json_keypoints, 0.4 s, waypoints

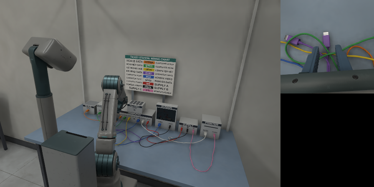R 463 216 56, -36 35 -87, 70 71 -1, 31. Base. Camera -502 -355 701, 89 30 -33, 33 -94 3
{"arm": {"points": [505.7, 174.1, 159.8, 444.9, 197.7, 55.9, 480.7, 233.8, 55.6]}, "base": [0.0, 0.0, 0.000]}

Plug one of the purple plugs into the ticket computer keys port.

{"arm": {"points": [493.7, 188.3, 173.9, 428.5, 181.8, 70.2, 444.0, 230.2, 69.9]}}
